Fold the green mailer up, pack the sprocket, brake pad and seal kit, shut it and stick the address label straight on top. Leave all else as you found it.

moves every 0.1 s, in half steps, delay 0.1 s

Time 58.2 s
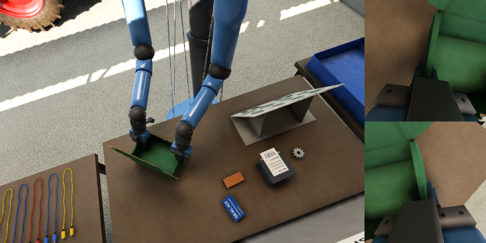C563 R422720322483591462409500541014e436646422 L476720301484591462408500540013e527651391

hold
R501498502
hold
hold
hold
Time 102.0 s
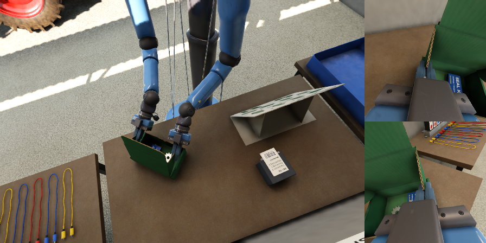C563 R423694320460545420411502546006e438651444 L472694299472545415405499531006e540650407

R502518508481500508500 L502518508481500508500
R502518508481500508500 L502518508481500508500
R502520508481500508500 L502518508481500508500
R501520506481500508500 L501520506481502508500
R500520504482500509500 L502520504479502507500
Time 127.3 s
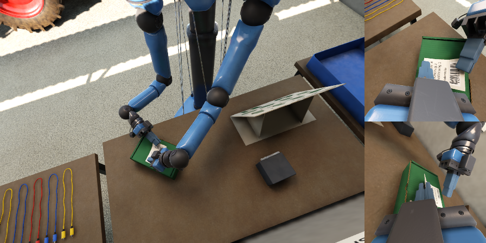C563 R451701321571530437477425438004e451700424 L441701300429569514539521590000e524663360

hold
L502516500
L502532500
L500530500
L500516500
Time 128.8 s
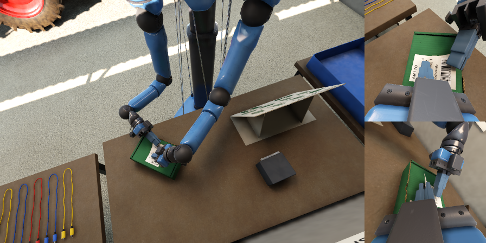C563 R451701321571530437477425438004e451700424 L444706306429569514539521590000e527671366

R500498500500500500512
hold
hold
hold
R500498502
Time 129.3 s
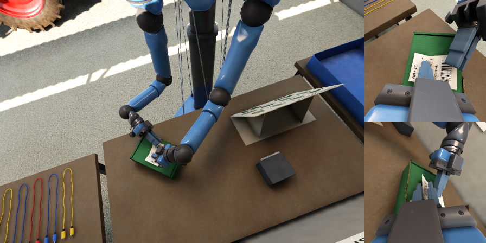C563 R451700320571530436477425438016e451700424 L444706306429569515539521590000e527671366

hold
R496496504
R488490516
R479484526
R473482531
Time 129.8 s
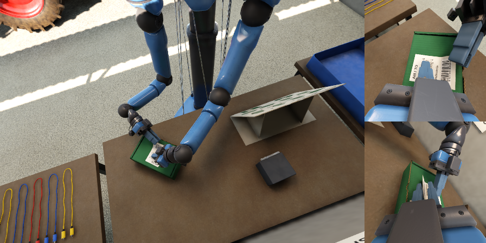C563 R449698324571530436477425438016e451700425 L444706306429569514539521590000e527671366

R471480535 L500502502
R469474535 L500490504
R467466535 L502478508
R463458537 L509480526
R461450539 L517494542
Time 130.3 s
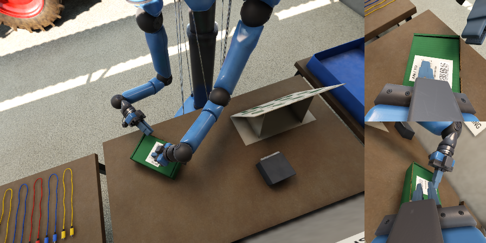C563 R441691333571530436477425438016e451700426 L445703307429569514538521590000e527671366

R461446539 L513514534
R465450535 L506524514
R478472520 L502520502
L500506498
L500488500
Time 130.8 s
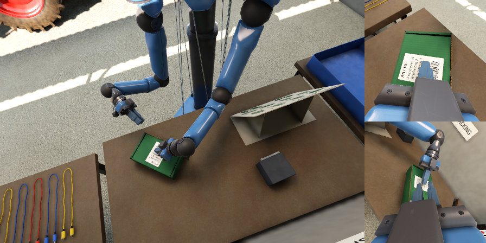C563 R432680341571530436477425438016e446699423 L447706313429569514539521590000e530677372

R502500500 L502476506
L509480524
L517496540
L513514532
L506524512
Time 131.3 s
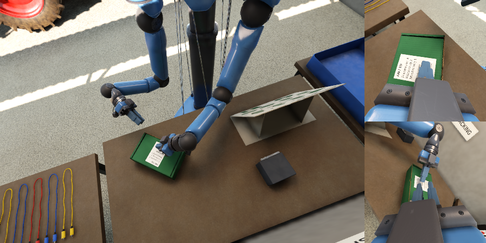C563 R433681341571530437477425438016e446699423 L450704319429569514539521590000e532681375

L500518502
L500508500
hold
hold
R500490500500500500540 L504468498500500500540
R500480500500500500540 L510436496500500500540
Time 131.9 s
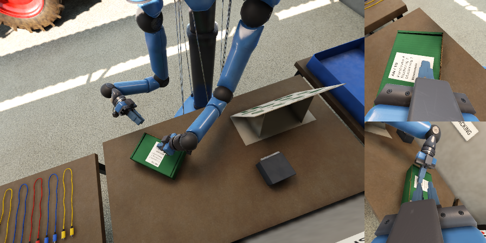C563 R433680341571530437477425438016e446699423 L450706319429569515539521590000e533682377

R500476500500498500540 L528422487500500500540
R500476500500498500540 L546426481500500500540
R500476500500500500540 L557426475500500500540
R502476500500500500540 L561428475500500500540
R500476500500500500528 L563428473500500500537
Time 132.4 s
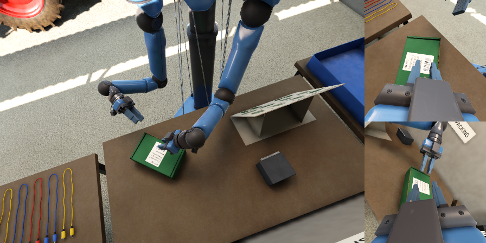C563 R432675341572530437477425438042e443699421 L459687315429569514538521590033e534679372

R500478500 L559434475
R500486500 L536458485
hold
hold
hold
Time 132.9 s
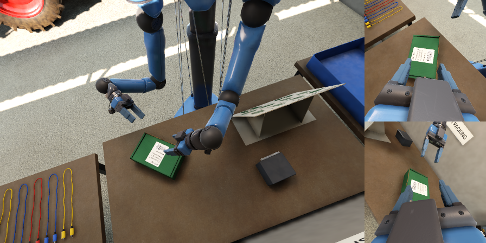C563 R433670341572530437477425438070e441698419 L471674310429569514538521590070e538675365

hold
hold
hold
hold
hold
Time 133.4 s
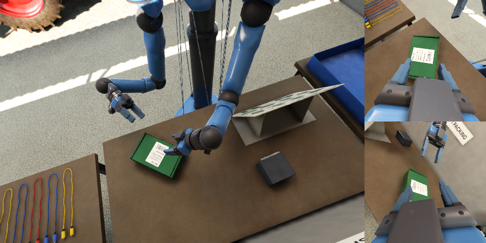C563 R433670341572530437477425438070e441698419 L470674310429569514538521590070e538675365

hold
hold
hold
hold
hold
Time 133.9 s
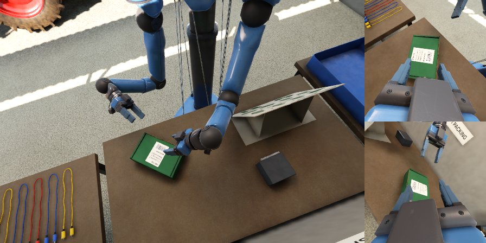C563 R432670341572530437477425438070e442698419 L470674310429569514538521590070e538675365

done
